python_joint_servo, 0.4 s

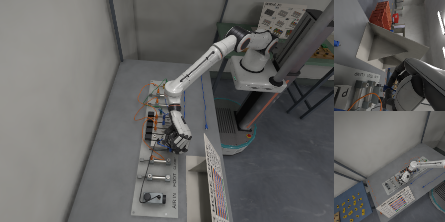R joints -38 64 54 -88 -62 31, 622 680 139, 43 64 -63, -79 61 7, 0, tips 25 52 154, 27 79 156, 9 64 89, -14 61 79, -31 60 72. Torso joints 558. Base. Camera 667 1008 903, -2 -60 -80, -100 -4 6
arm.servo_j([-0.665, 1.113, 0.936, -1.541, -1.081, 0.546])
arm.gripper.move(0.000)
arm.move_thumb(0.025, 0.052, 0.154)
arm.move_index(0.027, 0.079, 0.156)
arm.move_middle(0.009, 0.064, 0.089)
arm.move_ring(-0.014, 0.061, 0.079)
arm.move_little(-0.031, 0.060, 0.072)
torso.move(0.558)
base.move(0.000, 0.000, 0.000)

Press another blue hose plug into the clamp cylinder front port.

arm.servo_j([-0.694, 1.177, 1.003, -1.327, -0.954, 0.177])
arm.move_thumb(0.027, 0.067, 0.147)
arm.move_index(0.029, 0.065, 0.148)
arm.move_ring(-0.015, 0.061, 0.079)
